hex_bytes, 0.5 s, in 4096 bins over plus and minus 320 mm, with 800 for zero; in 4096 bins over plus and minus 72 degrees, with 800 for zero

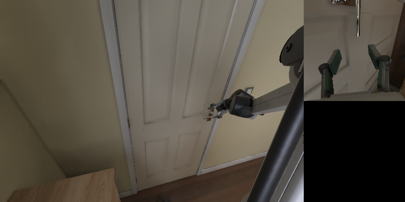R 441 447 657, -10 78 62, 34 61 -71, 60. Base. Head -14 28. Camera 1569, 0 47 88, 100 0 0

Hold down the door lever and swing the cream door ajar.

8C283489784D7BE8D3864800800800800800
